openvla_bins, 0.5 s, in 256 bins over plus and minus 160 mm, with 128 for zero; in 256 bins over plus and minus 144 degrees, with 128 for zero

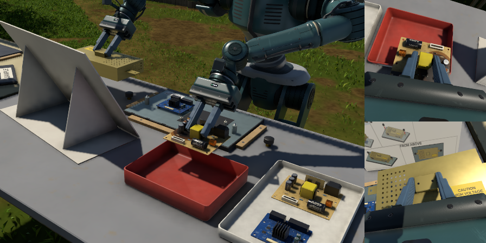R -256 -228 1282, -46 84 -27, -81 -28 51, 43. L 36 17 927, -45 86 -26, -82 -27 51, 31. Base. Camera 520, 3 -90 -44

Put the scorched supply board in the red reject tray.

128 128 128 128 128 128 77 120 156 96 128 128 128 0 128 128 128
